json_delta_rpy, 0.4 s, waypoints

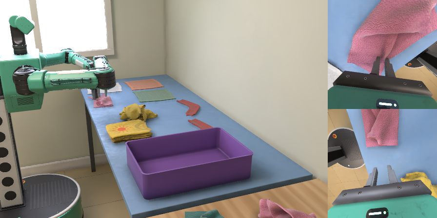R 484 -16 102, -1 0 -100, 100 0 -1, 29. L 468 209 19, 0 1 -100, -84 -55 0, 15. Base. Camera 187 -2062 740, 30 89 -34, 94 -33 -2

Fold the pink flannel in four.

{"right": {"rotation": {"roll": 0.0, "pitch": -0.7, "yaw": -0.5}}, "left": {"position": {"x": 3.2, "y": 3.1, "z": -2.0}, "rotation": {"roll": -0.1, "pitch": -0.1, "yaw": 0.3}, "grip": 0.06}, "base": {"forward": -0.4, "left": -0.3, "turn_left": 0.0}}
